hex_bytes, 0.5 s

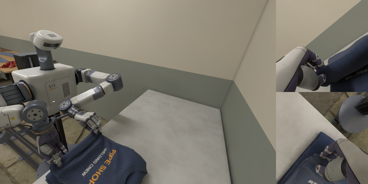R -266 481 320, 70 63 -32, -57 77 27, 5, tips 20 41 123, 20 62 125, 4 60 124, -13 58 122, -28 58 109. L -184 481 494, 62 73 -28, -67 68 31, 5, tips 12 -41 122, 21 -60 125, 4 -61 125, -13 -57 122, -28 -57 110. Base. Camera 615, 4 42 90, 100 -8 0

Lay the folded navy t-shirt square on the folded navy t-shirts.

7FA9FA7ED7618097F4FFF8008008008008008008008008008008008008008008007F69F48357A2809803FED800800800800800800800800800800800800800800800800800800
